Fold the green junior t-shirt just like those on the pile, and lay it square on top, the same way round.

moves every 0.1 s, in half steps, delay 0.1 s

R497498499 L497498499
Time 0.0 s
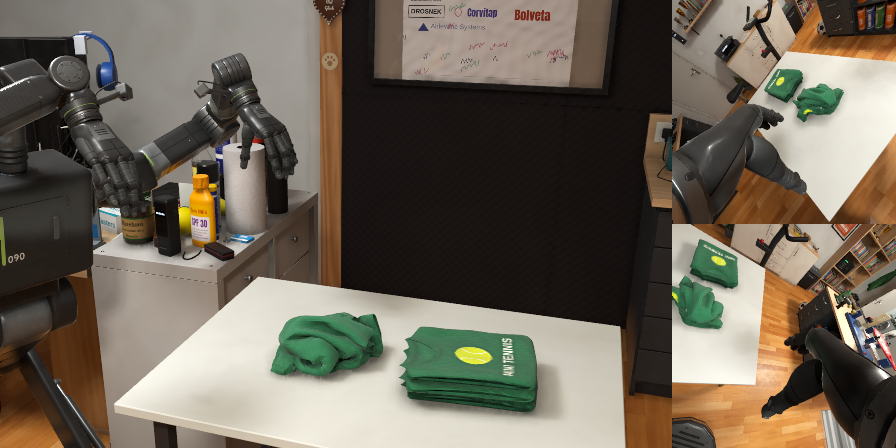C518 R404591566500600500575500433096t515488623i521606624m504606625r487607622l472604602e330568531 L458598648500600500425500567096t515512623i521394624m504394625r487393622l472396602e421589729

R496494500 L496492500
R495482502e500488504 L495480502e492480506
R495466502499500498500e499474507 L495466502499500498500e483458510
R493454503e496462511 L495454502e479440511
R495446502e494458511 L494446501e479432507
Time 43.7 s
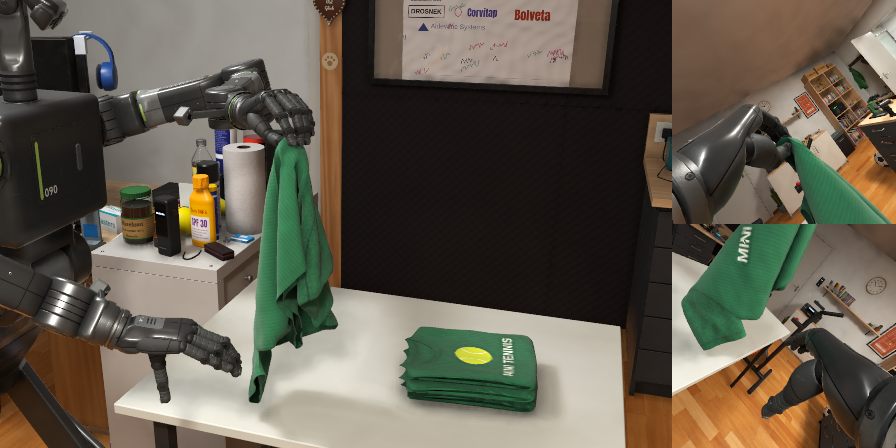C518 R447641501542591504590458510096t515488623i521606624m504606625r487607622l472604602e343565476 L480561543551557436464582545000t516455622i521441626m504443625r488448622l473445609e450555665

hold
hold
hold
hold
hold
L498512510
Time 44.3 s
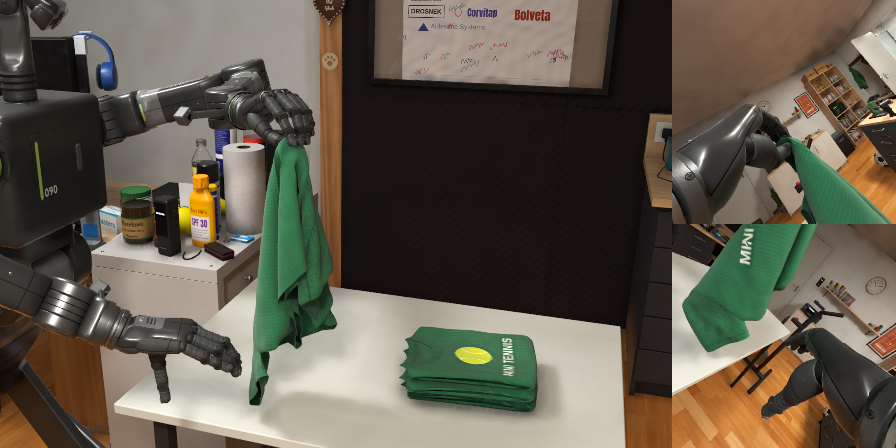C518 R447641501542591504590458510096t515488623i521606624m504606625r487607622l472604602e343565476 L480561543551557436464582545000t516455622i521441626m504443625r488448622l473445609e450555665

L497526519501500502500
L499534522e504516518
L499532522503500501500
L496532521503500501500
L496534521
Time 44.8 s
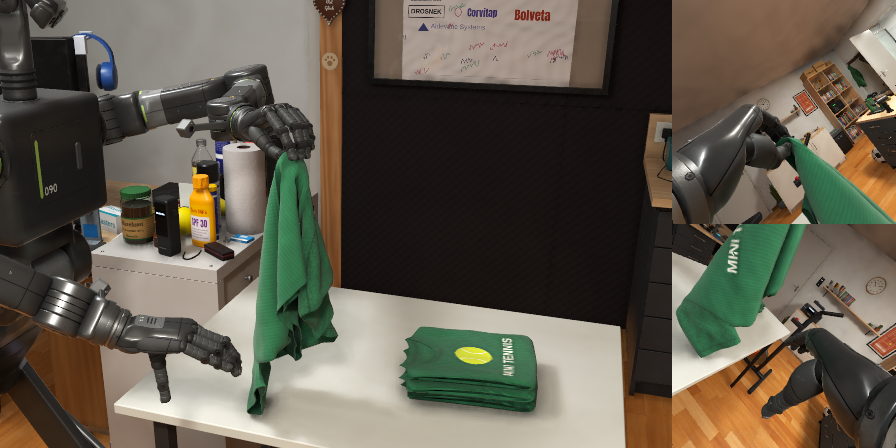C518 R447641501542591504590458510096t515488623i521606624m504606625r487607622l472604602e343565476 L480570547550559437464581546000t516455622i521441626m504443625r488448622l473445609e451559669

L497534523503500501500
L499534527
L496534526501500502500
L497534528502500504500e499516522
L497534528e496512521
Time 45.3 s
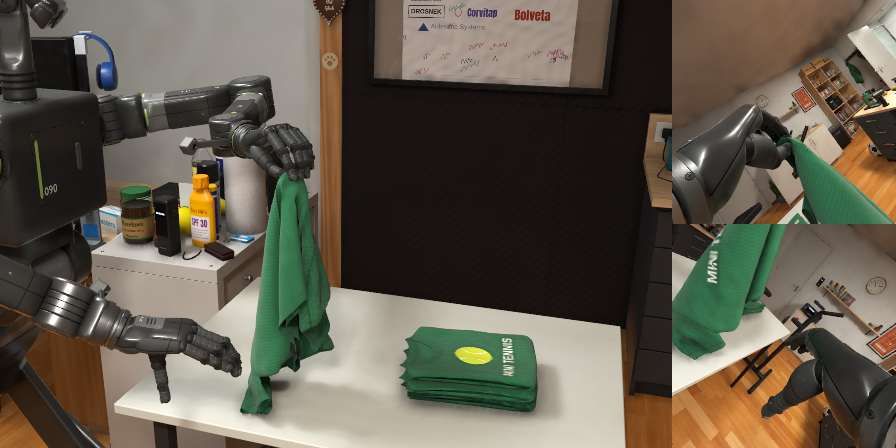C518 R447641501542591504590458510096t515488623i521606624m504606625r487607622l472604602e343565476 L479580553549561437462579548000t516455622i521441626m504443625r488448622l473445609e451565674

L498534529503500501500
L496536530503502503500
L497536532
L497536532503502501500
L497536534503500501500
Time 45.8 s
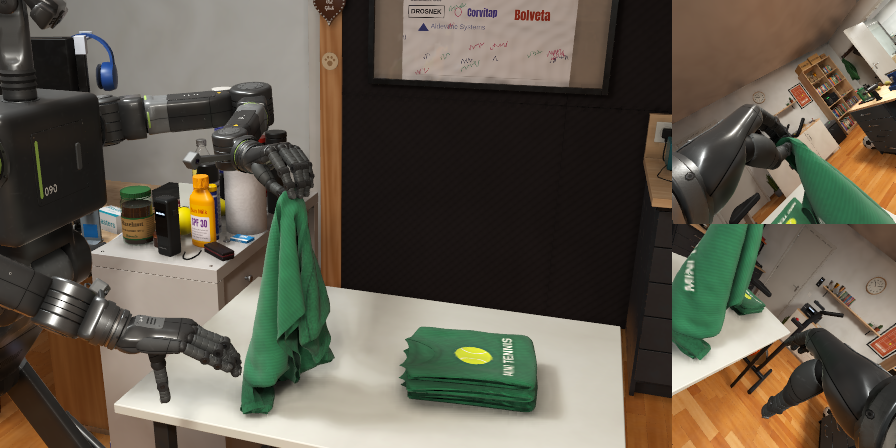C518 R447641501542591504590458510096t515488623i521606624m504606625r487607622l472604602e343565476 L479588560548563438461578549000t516455622i521441626m504443625r488448622l473445609e450569680

L496536535503500503500
L494536536e492512532
L495534537503502501500e490512533
L496534537503502501500
L496534537503502503500
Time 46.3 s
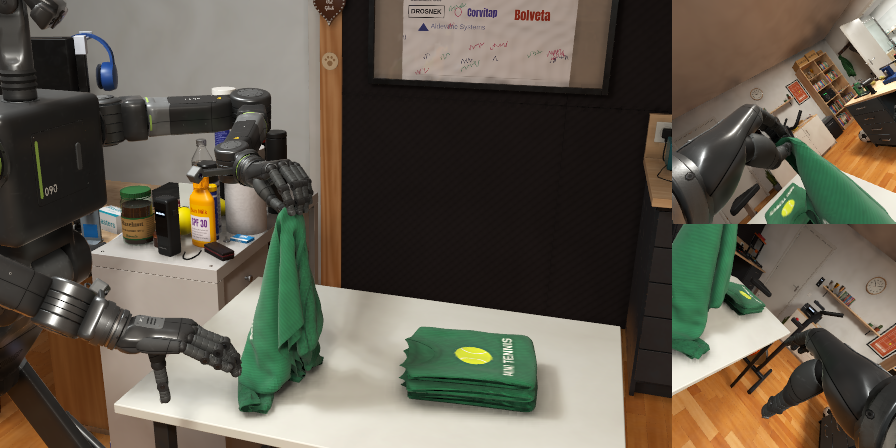C518 R447641501542591504590458510096t515488623i521606624m504606625r487607622l472604602e343565476 L478598569546565440461576552000t516455622i521441626m504443625r488448622l473445609e448574688

L496532537
L495532539502500504500
L495530537502500504500
L495528537503500501500
L496530537503502501500l500501500
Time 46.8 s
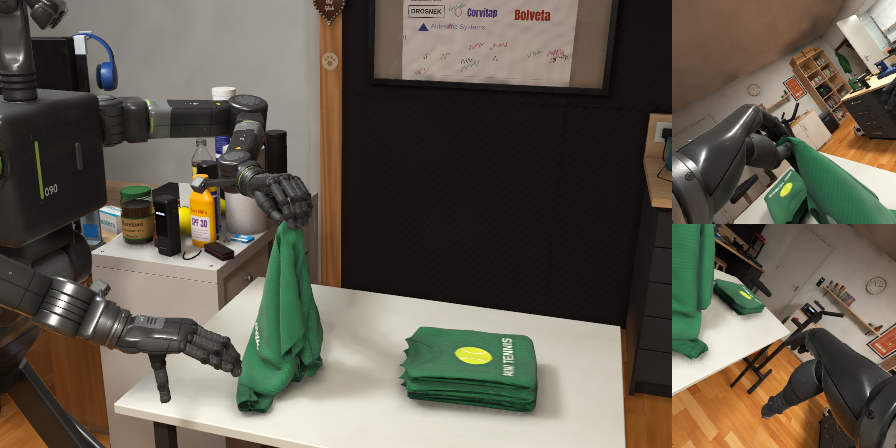C518 R447641501542591504590458510096t515488623i521606624m504606625r487607622l472604602e343565476 L477607578544567441459574554000t516455622i521440626m504443625r488448622l473445609e445580697

L496528535503502501500
L496526535503500503500e484506529
L494524536e484502524
L495524533501502502500
L495524533501502502500
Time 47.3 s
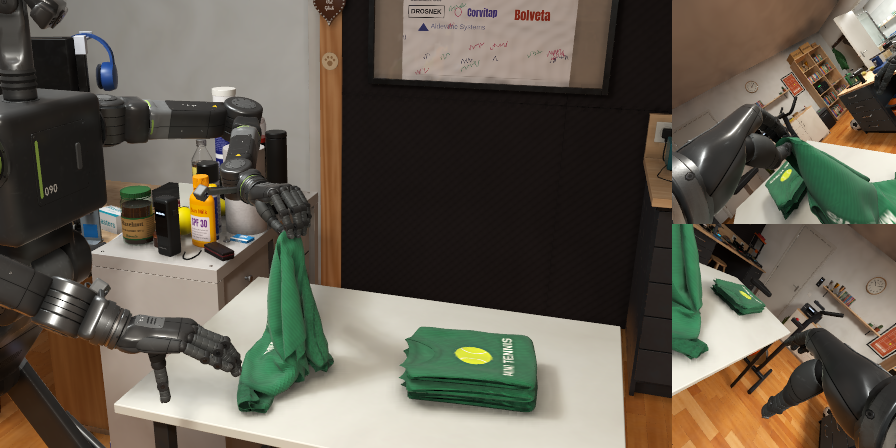C518 R447641501542591504590458510096t515488623i521606624m504606625r487607622l472604602e343565476 L476616587543569442459572556000t516455622i521441626m504443625r488448622l473446609e440583706

L496522535503500501500
L496520535503500501500
L496518530
L496512521501500502500
hold
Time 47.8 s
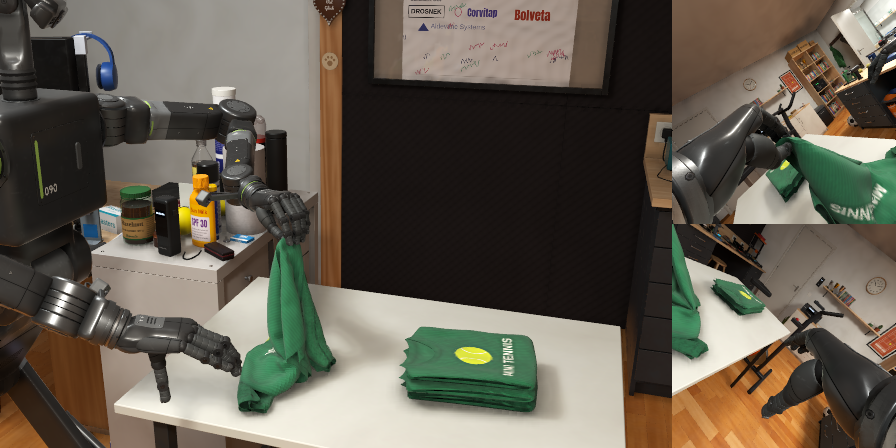C518 R447641501542591504590458510096t515488623i521606624m504606625r487607622l472604602e343565476 L475621595542571443458571557000t516455622i521441626m504443625r488448622l473446609e435586712

hold
hold
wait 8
Le495512504
Le491528504
Le487538506
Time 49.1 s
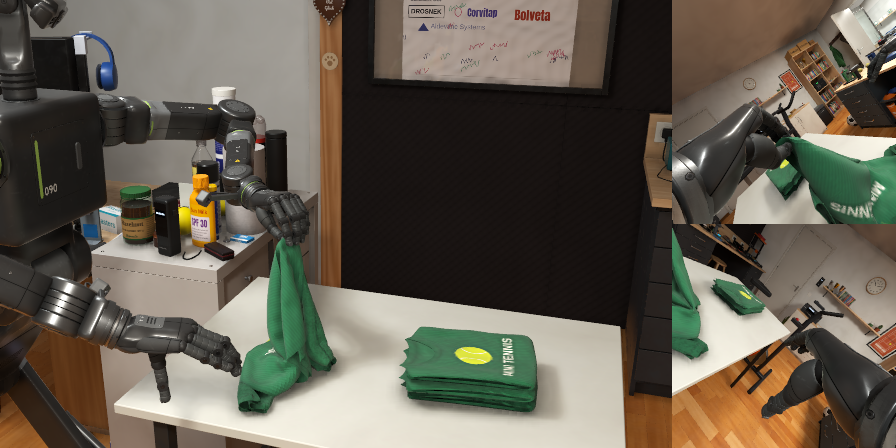C518 R447641501542591504590458510096t515488623i521606624m504606625r487607622l472604602e343565476 L475621595542571443458571557000t516455622i521440626m504443625r488448622l473446609e435587713

Le486540504
Le486536504
Le486536502
L499500503e486532504
L498504516500502500500e483516512
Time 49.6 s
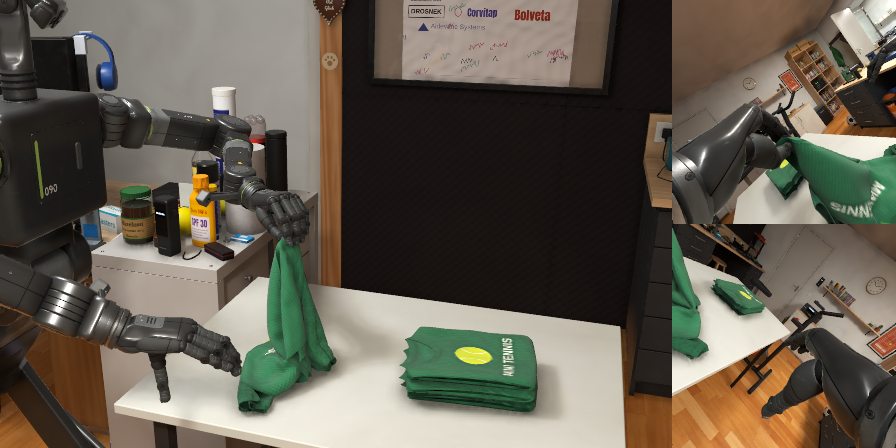C518 R447641501542591504590458510096t515488623i521606624m504606625r487607622l472604602e343565476 L475621595542571443458570557000t516455622i521441626m504443625r488448622l473446609e431596714

L498508529503502501500e479502522
L496510537503502501500e477492528
L496512537503502501500
L497512538503502501500
L497514538502502504500
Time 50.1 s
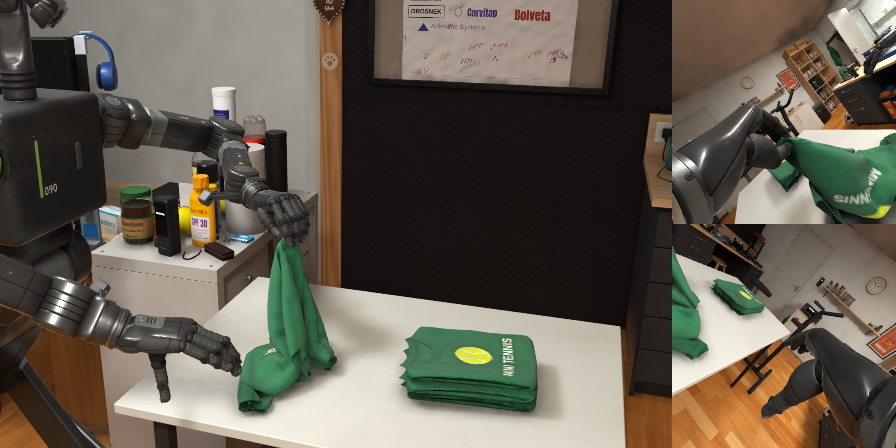C518 R447641501542591504590458510096t515488623i521606624m504606625r487607622l472604602e343565476 L475624603540572444458569559000t516455622i521441626m504443625r488448622l473446609e425597720

L497514538502502504500
L497514538503502501500
L498514540503502501500
L497516543503502503500
L497518543503502503500
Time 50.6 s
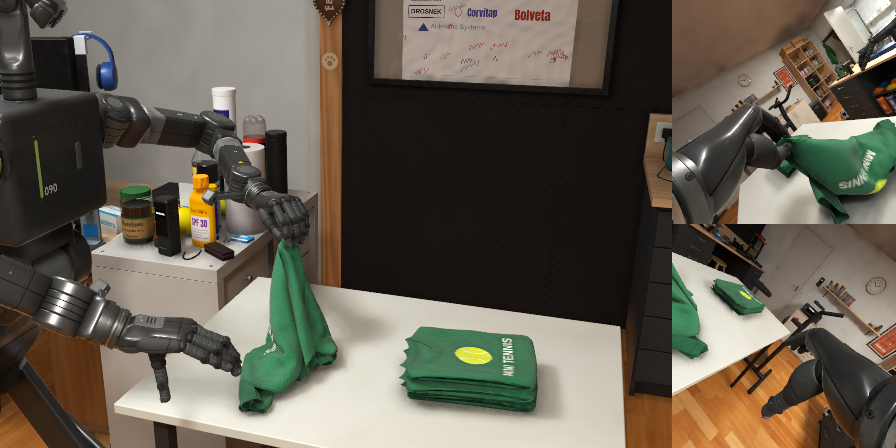C518 R447641501542591504590458510096t515488623i521606624m504606625r487607622l472604602e343565476 L474628612538574445458567561000t516455622i521441626m504443625r488448622l473446609e419595726

L500518544503504503500
L500518544503504503500
L500518544
L498520545503502501500
L500520546505502502500
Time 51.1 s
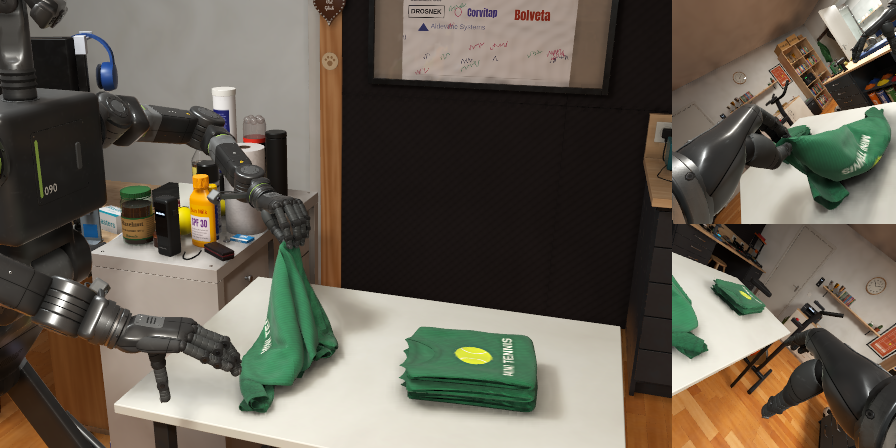C518 R447641501542591504590458510096t515488623i521606624m504606625r487607622l472604602e343565476 L473633623535576446458565564000t516455622i521441626m504443625r488448622l473446609e411594731

L500520544
L499520542503500501500
L500522544503500503500
L501520543
L501520541503502501500
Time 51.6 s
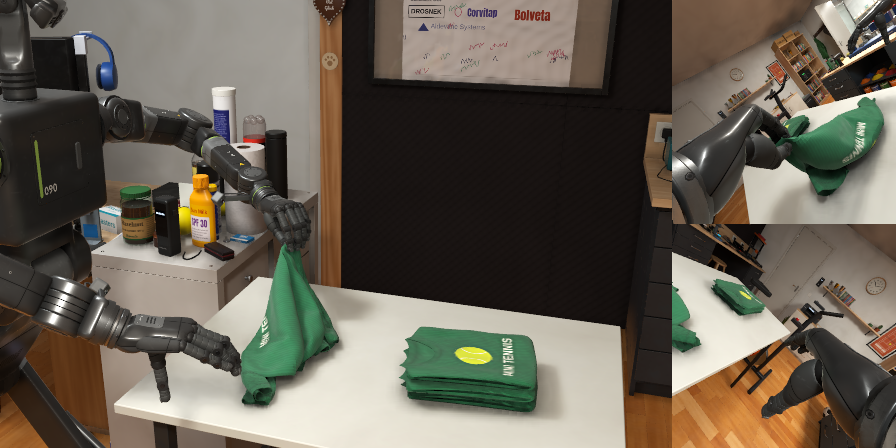C518 R447641501542591504590458510096t515488623i521606624m504606625r487607622l472604602e343565476 L473639636533579448458561567000t516455622i521441626m504443625r488448622l473446609e401596736

L500520539503502501500
L501518537503502503500
L500520535e480510504
L502520534503502501500
L500520535
